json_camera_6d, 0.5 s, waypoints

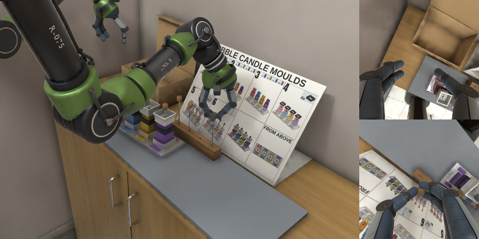R 101 -14 991, -3 84 54, -100 -6 5, 2, tips 0 -10 144, 12 8 145, -12 11 146. L -231 -288 1249, 10 69 71, 88 27 -38, 62, tips 0 40 145, 12 -39 147, -12 -39 146. Base. Camera 678, 3 -84 -54
{"right": {"position": [0.101, -0.014, 0.991], "rotation": [-0.074, 0.536, -0.841, -0.997, -0.063, 0.048], "gripper": 0.002, "thumb": [0.000, -0.010, 0.144], "index": [0.012, 0.008, 0.145], "middle": [-0.012, 0.011, 0.146]}, "left": {"position": [-0.231, -0.288, 1.249], "rotation": [0.458, -0.669, 0.586, 0.884, 0.270, -0.382], "gripper": 0.062, "thumb": [0.000, 0.040, 0.145], "index": [0.012, -0.039, 0.147], "middle": [-0.012, -0.039, 0.146]}, "base": [0.000, 0.000, 0.000]}

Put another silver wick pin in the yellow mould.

{"right": {"position": [0.051, -0.101, 0.968], "rotation": [0.163, 0.531, -0.831, -0.986, 0.054, -0.159], "gripper": 0.000, "thumb": [0.000, 0.001, 0.139], "index": [0.012, 0.000, 0.142], "middle": [-0.012, 0.000, 0.142]}, "left": {"position": [-0.231, -0.288, 1.249], "rotation": [0.457, -0.669, 0.586, 0.884, 0.270, -0.382], "gripper": 0.062, "thumb": [0.000, 0.040, 0.145], "index": [0.012, -0.039, 0.147], "middle": [-0.012, -0.039, 0.147]}, "base": [0.000, 0.000, 0.000]}
